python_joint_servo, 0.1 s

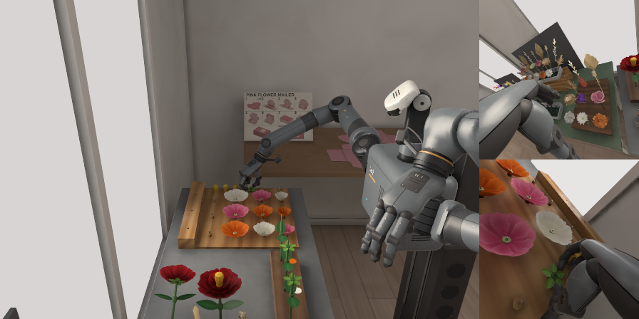R joints 53 105 -81 97 133 -29 -45, 497 -527 22, 0 -1 -100, 91 41 0, 13, tips 18 26 107, 26 67 109, 6 44 74, -13 40 66. L joints 106 136 -58 103 -84 107 -155, 300 478 472, 0 0 -100, -82 -58 -1, 96, tips 17 13 122, 29 -106 123, 6 -107 125, -18 -107 121. Torso joints 584. Base. Camera 594 1067 910, -3 -91 -42, -100 4 -1
right.servo_j([0.922, 1.841, -1.409, 1.690, 2.330, -0.512, -0.792])
right.gripper.move(0.013)
right.move_thumb(0.018, 0.026, 0.107)
right.move_index(0.026, 0.067, 0.109)
right.move_middle(0.006, 0.044, 0.074)
right.move_ring(-0.013, 0.040, 0.066)
left.servo_j([1.857, 2.366, -1.009, 1.805, -1.473, 1.864, -2.702])
left.gripper.move(0.096)
left.move_thumb(0.017, 0.013, 0.122)
left.move_index(0.029, -0.106, 0.123)
left.move_middle(0.006, -0.107, 0.125)
left.move_ring(-0.018, -0.107, 0.121)
torso.move(0.584)
base.move(0.000, 0.000, 0.000)

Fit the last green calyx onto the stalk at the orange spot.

right.servo_j([0.936, 1.873, -1.393, 1.716, 2.312, -0.536, -0.761])
right.gripper.move(0.009)
right.move_thumb(0.018, 0.028, 0.107)
right.move_index(0.026, 0.065, 0.107)
right.move_middle(0.006, 0.044, 0.072)
right.move_ring(-0.013, 0.040, 0.063)
left.servo_j([1.858, 2.368, -1.009, 1.806, -1.473, 1.864, -2.703])
